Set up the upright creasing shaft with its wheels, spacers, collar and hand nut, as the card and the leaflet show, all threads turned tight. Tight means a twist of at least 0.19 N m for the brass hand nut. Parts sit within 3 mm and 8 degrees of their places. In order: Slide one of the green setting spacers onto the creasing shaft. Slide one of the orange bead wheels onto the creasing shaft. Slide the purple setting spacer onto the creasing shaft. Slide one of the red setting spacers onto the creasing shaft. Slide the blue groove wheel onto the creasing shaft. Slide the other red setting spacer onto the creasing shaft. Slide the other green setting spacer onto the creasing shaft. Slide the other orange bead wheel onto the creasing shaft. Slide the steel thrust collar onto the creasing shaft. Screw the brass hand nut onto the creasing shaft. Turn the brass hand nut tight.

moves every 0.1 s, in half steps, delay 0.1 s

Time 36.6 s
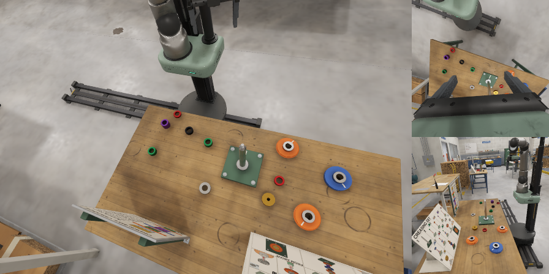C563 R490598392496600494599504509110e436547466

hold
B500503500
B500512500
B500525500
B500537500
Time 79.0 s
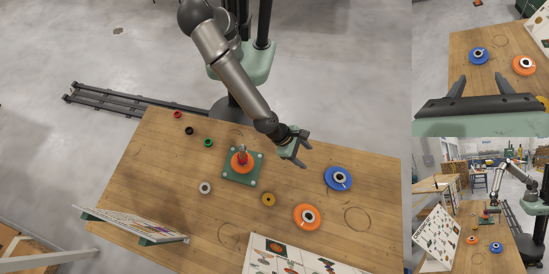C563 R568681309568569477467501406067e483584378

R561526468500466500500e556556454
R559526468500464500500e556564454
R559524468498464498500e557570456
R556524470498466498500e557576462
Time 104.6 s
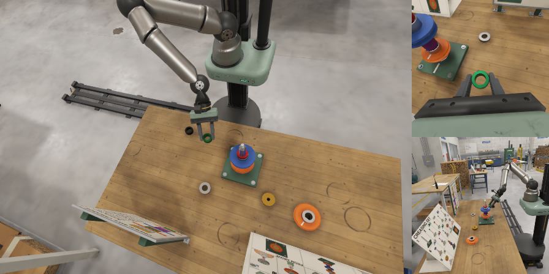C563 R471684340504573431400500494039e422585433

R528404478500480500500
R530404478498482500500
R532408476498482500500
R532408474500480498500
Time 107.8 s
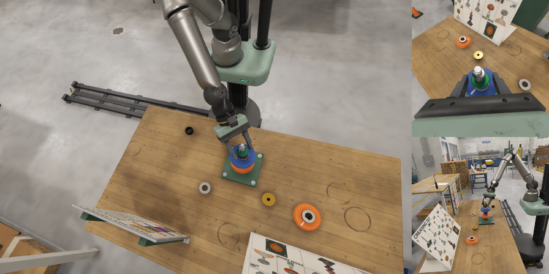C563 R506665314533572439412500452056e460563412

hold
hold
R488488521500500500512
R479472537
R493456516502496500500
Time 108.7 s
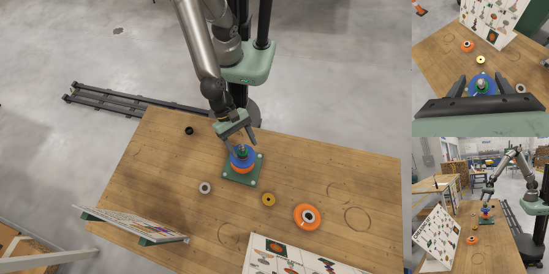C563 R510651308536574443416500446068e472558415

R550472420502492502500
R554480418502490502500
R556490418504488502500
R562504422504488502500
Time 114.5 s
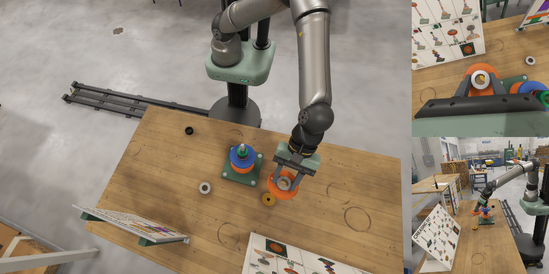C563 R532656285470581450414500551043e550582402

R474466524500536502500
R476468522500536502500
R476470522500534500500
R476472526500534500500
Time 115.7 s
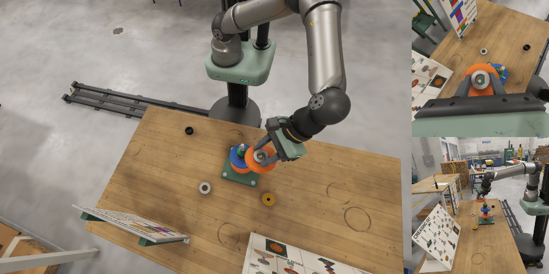C563 R514639304443581490483500599043e554588399

R471492534500534502500e503512490
R473494534500536500500
R472496532500536500500
R472498532500532500500
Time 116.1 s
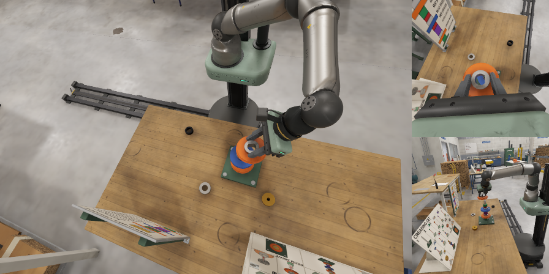C563 R508638310442581504507500600043e553590397

R476498528500528500500
R480500523500522500500
R489500511500512500500
hold
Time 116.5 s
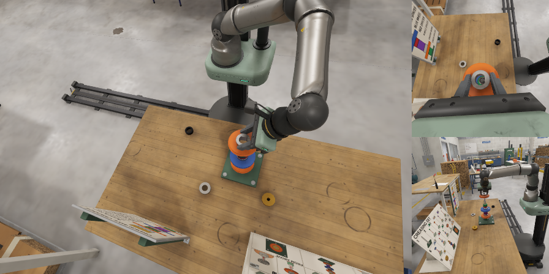C563 R503638316444581515526500596043e552590396

hold
hold
R502516502
R504534502500498502500
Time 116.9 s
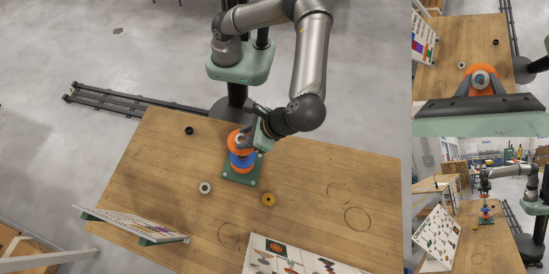C563 R503640316444581516527500596043e552590396

R504536500
R502532500
R500528500
R500526500
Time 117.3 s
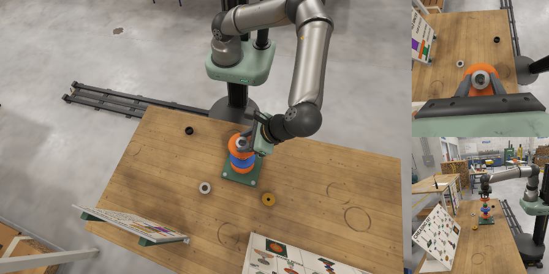C563 R504648316443581515526500597043e555593396

R500530500
R500534500
R500530500
R500526502
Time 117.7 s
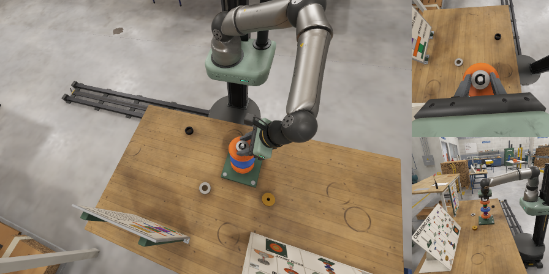C563 R504655316443581515526500597043e556596395

R500518500
R500510500502500500516
R500502500
R500500500
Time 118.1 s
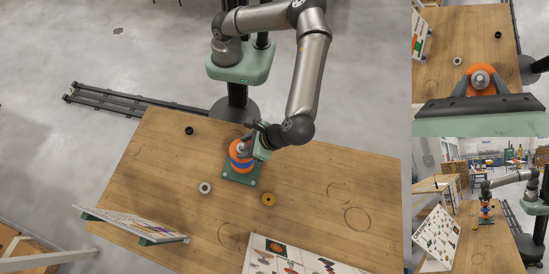C563 R503657316443581516526500597059e556597394

R500498502
hold
hold
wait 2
R525486492500500500515e504506500
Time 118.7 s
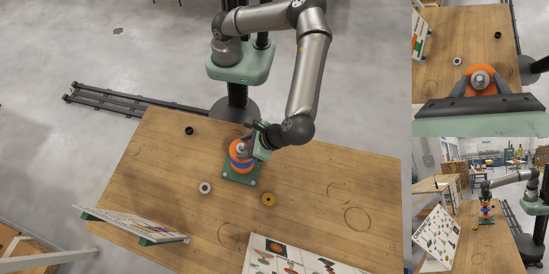C563 R503657316443581516526500597059e556597394

R543472487500496500500e508504505
R525464490500484500500e505486516
R490460495500472502500
R460464501500466502500
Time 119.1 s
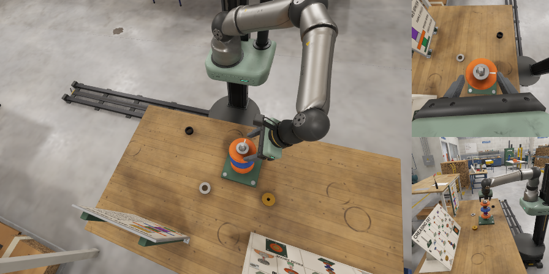C563 R508650314441580509514500599074e557594398

R444472504500464504500
R438480503500464504500
R442488504500466504500
R446494500500466504500
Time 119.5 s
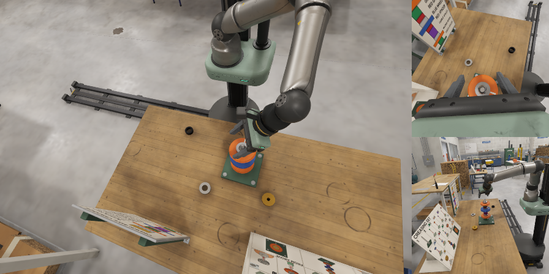C563 R495645315439579492487500599074e554583405

R450498498500464502500
R454504497500464502500
R456510497498464504500
R458516493498464504500
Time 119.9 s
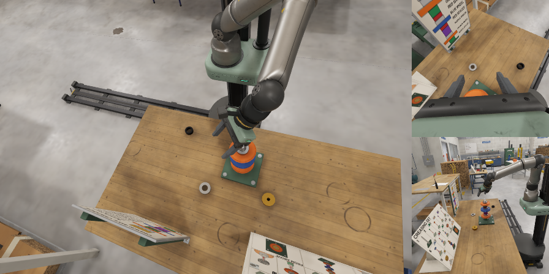C563 R484646314442577475460500592074e548575410

R460518493498466502500
R465524491498466502500
R469528490498464502500
R471532488498464502500
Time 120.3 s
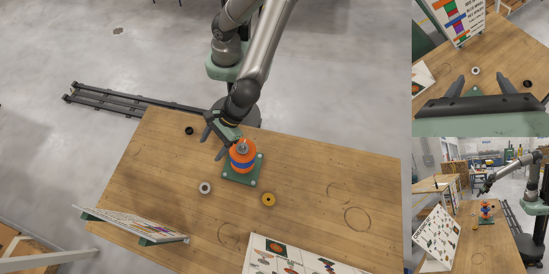C563 R476651312450576459436500577074e539568411

R471536488498464502500
R475542486498464502500
R477546484498466502500
R481548485496466502500
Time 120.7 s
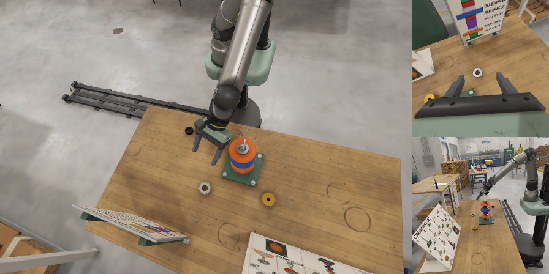C563 R470661309462574445418499557074e524563406

R483552485496464502500
R483556483498464500500
R485558481498464500500
R489562481496464500500
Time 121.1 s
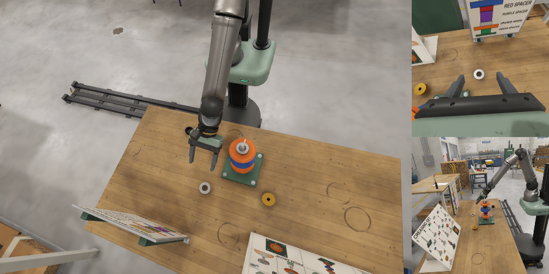C563 R466673305477573435405499532074e503563399

R491566481496464500500
R492570479498464498500
R493568481498466498500
R493558485498470498500
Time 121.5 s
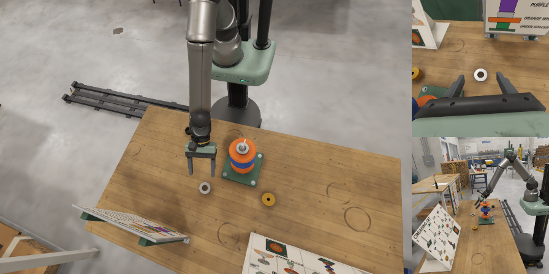C563 R465687300496571430400500506074e482571390

R497544490498478498500
R496524494498488500500
R500508498500496500500
R500502500
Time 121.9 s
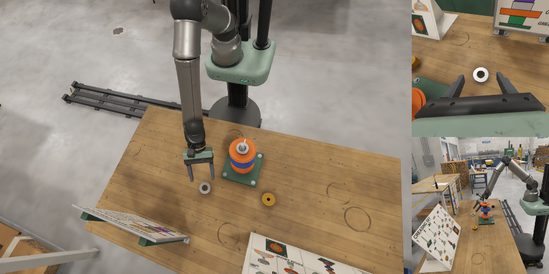C563 R465693299504570429400500495074e474576388

hold
hold
hold
R501518488
R502538476
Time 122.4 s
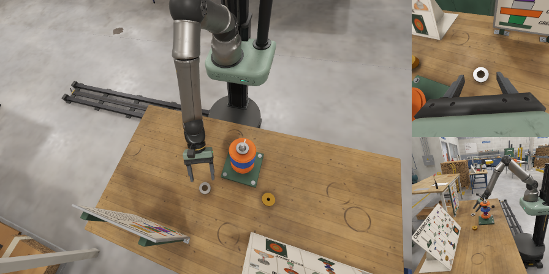C563 R464694298504570429400500495074e474577386

R500546470
R500542474
R501536482
R501526488500500500460
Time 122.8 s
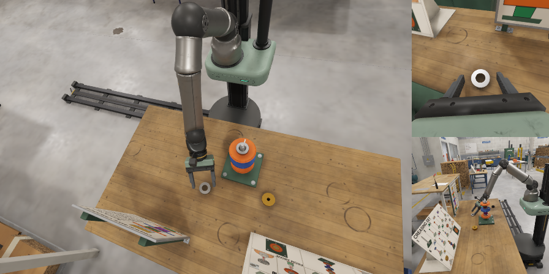C563 R465704292504570429400500495074e474586379

R500512494500500500460
R500502496500500500460
R500500498500500500490
R498500498500500500490
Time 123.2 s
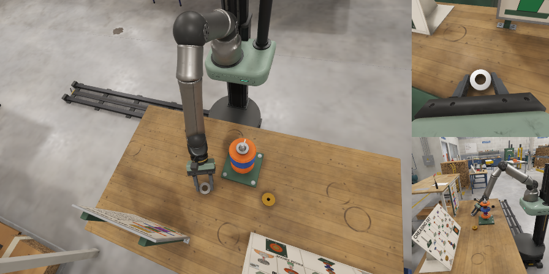C563 R465706291504570429400500495049e474587378

R498500500500500500490
hold
hold
hold
R502470500500502500500
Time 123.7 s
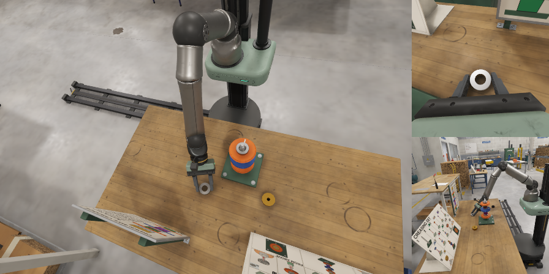C563 R465706291504570429400500495049e474587378

R502438500500504500500
R504414502500508500500
R508404505500514500500
R516398507500518502500
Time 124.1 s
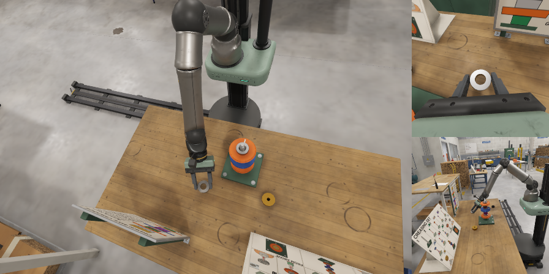C563 R465692291500570429400500500049e477576387

R517396511500522502500
R519398513500524500500
R523398514500526500500
R531404516500526500500
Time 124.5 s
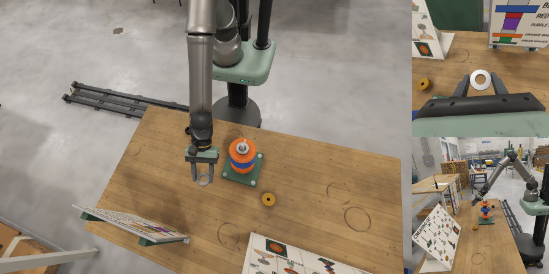C563 R469669294488570430401500517049e493563400

R539410521500524500500
R542420525500522500500e588476557
R548432526500522502500e576484554
R558446530500522502500e570488551
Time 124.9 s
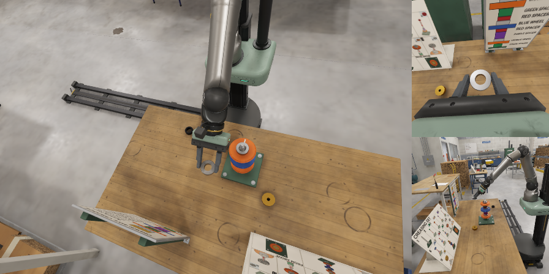C563 R478650299476571433406501534049e511557412

R565458537500524502500e570492549
R573474542500524502500e571500545
R575490542500522502500
R569500537498520502500
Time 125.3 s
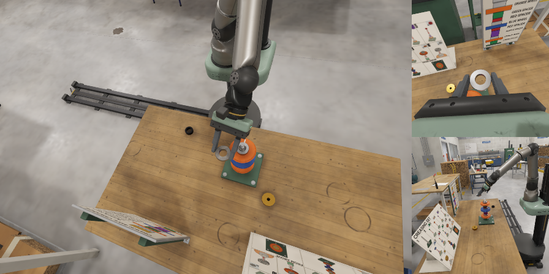C563 R493642308465571439413500550049e526556423

R560506531500516502500
R540508523500510500500
R517504509500506500500
hold
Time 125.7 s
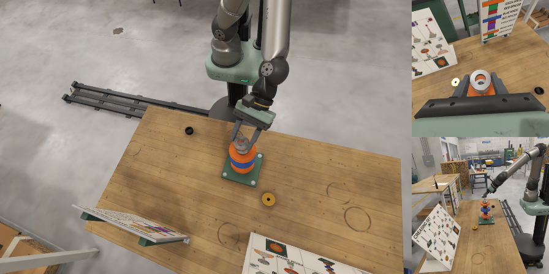C563 R504643314458570442419500559049e534558427

hold
hold
R500516502
R500530502
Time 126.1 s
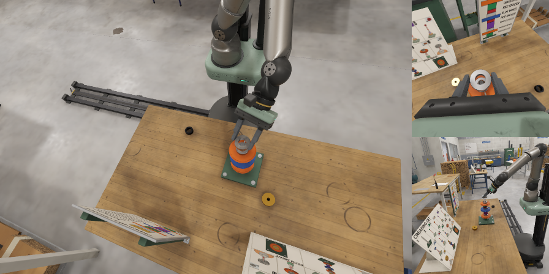C563 R504644314458570443420500559049e534559426

R500532502
R500528502
R500524500
R500522500
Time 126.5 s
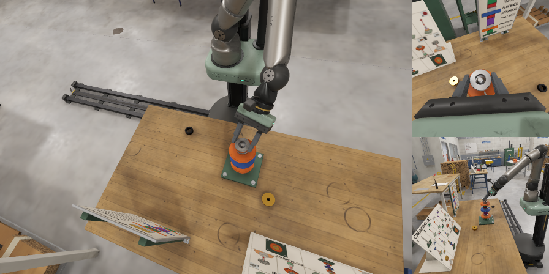C563 R504651314458570443420500559049e538562424

R500516500
R500510500500500500517
hold
R500498502
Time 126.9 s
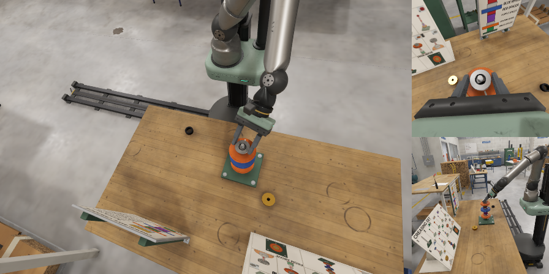C563 R504654314458570443420500559066e540563423

hold
hold
hold
R515488517500498500506
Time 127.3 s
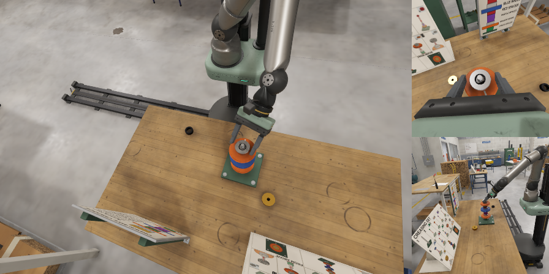C563 R504654314458570443419500559066e540563423

R533478535
R558478530506492496500
R573486510513484493500
R573498484517478491500
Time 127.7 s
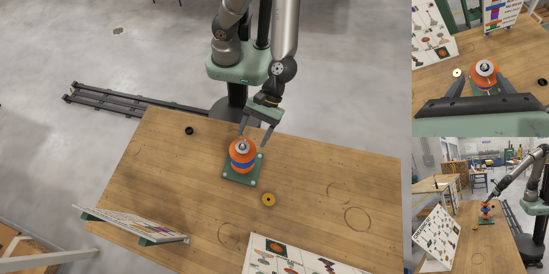C563 R516649320464574443416500554072e535558430

R571510465519474489500
R556522454519474489500
R544528455521474490500
R535536457521472490500
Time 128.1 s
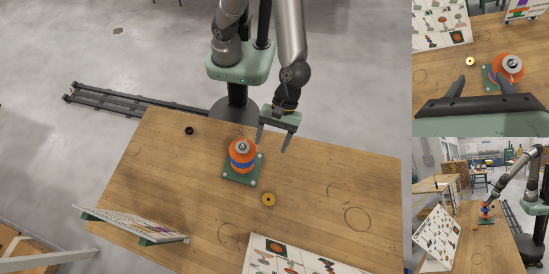C563 R529653311480584450407499536072e528559418

R525542456521472492500
R517544457521472494500
R513548457523472494500
R505552458522474496500
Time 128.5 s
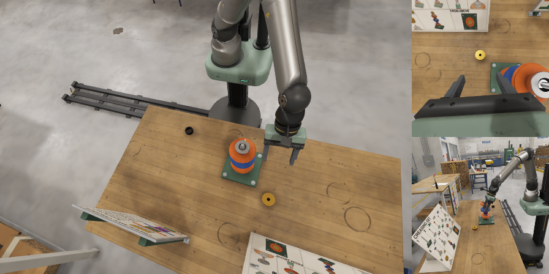C563 R534664300495593464401500513072e522566402

R501554458522474498500
R497556458522474498500
R491558457520474498500
R487562459520474500500
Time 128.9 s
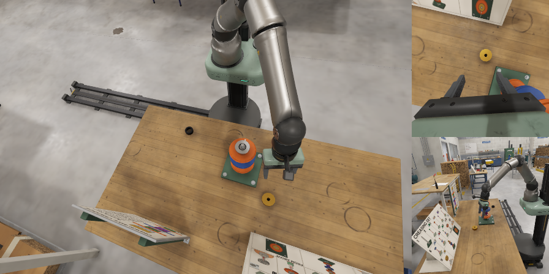C563 R533677291501598479400500493072e516578385

R485562461522474502500
R483562459522474504500
R481562460520474504500
R482554467516478503500
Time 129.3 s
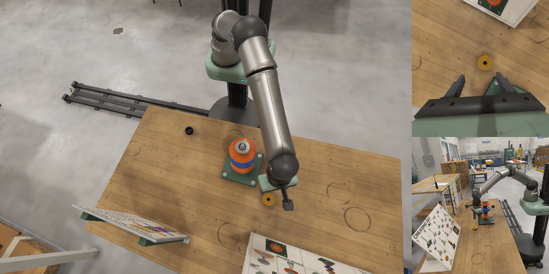C563 R529689283502600495403500475072e512599369

R484540475512484503500
R491520487506492502500
hold
hold
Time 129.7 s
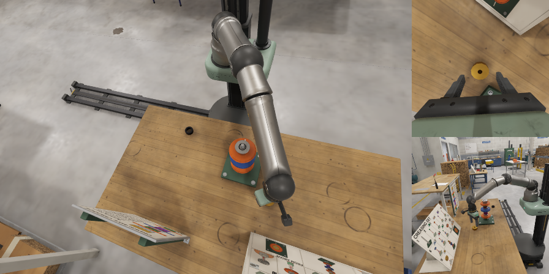C563 R527695280500600500405500468072e512610365

hold
R502526500
R502548500
R500550500
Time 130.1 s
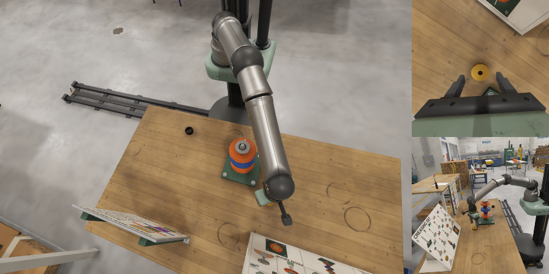C563 R527700280500600500405500468072e512612364

R500536500500502500460
R500522500500502500460
R500510500500500500460
R500506500498500500490
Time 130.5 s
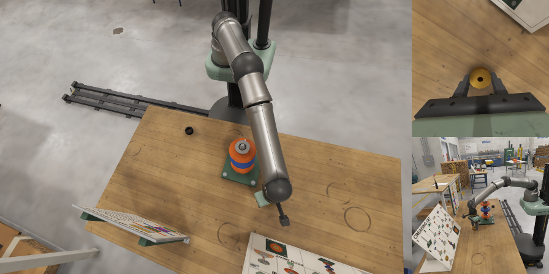C563 R527705280500600500405500468048e512615363

R500506500500500500490
R500506500500500500490
hold
hold
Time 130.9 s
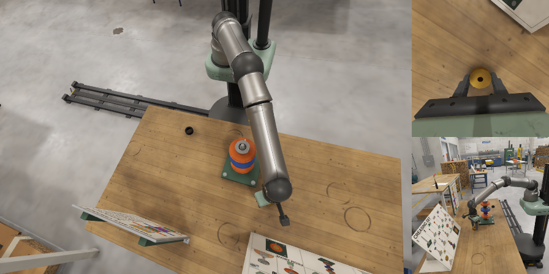C563 R527705280500600500405500468048e512615363

hold
R500476500500496500500
R498446502500490500500
R495426508498480500500
R493430512500468500500
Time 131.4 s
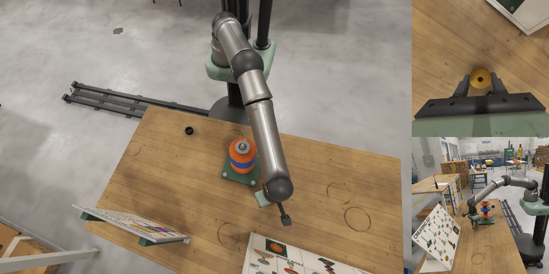C563 R527698280500600500407500463048e511608365

R493440512500464500500
R493452512500464500500
R491458511500462500500
R491460511500462500500
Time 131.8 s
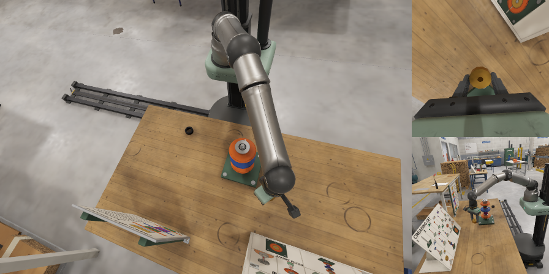C563 R525686283500600500421500439048e508600368

R493460514500464500500
R493458512500464500500
R491460511502464500500
R493460512502464500500
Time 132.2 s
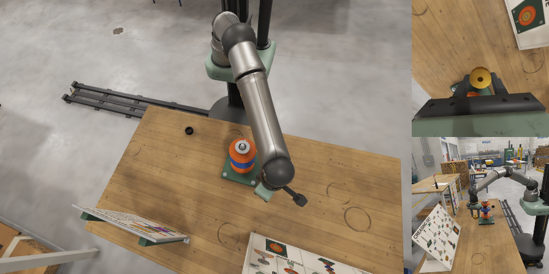C563 R523676286500600500445500417048e505594371

R493460514500464500500
R491460513500462500500
R493460512500462500500
R493460512500464500500
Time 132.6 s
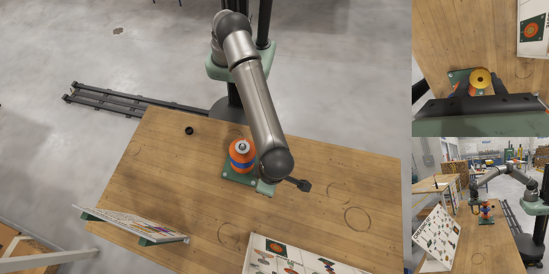C563 R522668288500600500468500405048e502588374

R493460514500464500500
R491460513500464500500
R493460512500464500500
R491460511500464500500
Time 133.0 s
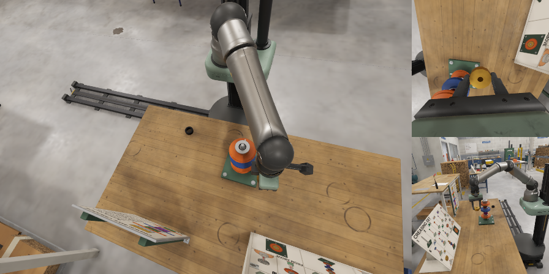C563 R520660291500600500496500400048e499583378

R493460512500462500500
R493460514500462500500
R493460514500464500500
R493460512500464500500
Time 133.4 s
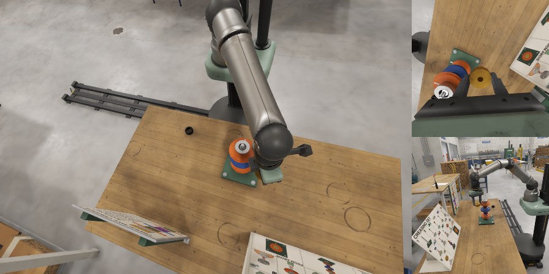C563 R519651294500600500525500403048e497579381

R491460511500464500500
R491460513500464500500
R493460514500464500500
R493460512502462500500
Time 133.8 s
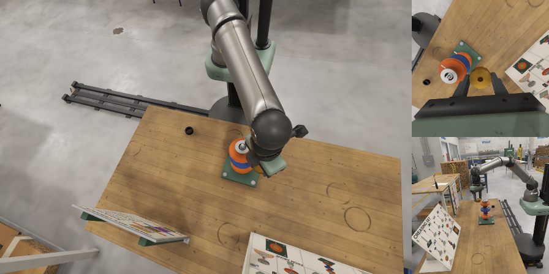C563 R517643297500600500551500414048e494575385

R491462513500462500500
R491466515500464498500
R489468517500464500500
R489472517500464500500
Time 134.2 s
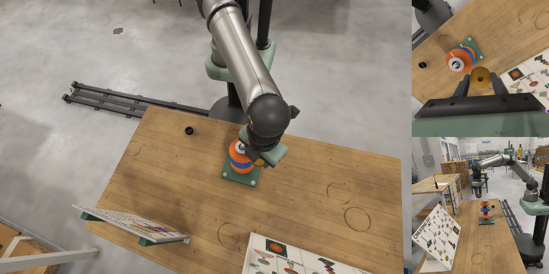C563 R515635300500600500574500433048e491572388

R488474521500464500500
R488474521500464500500
R486478523500464500500
R484482525500462500500
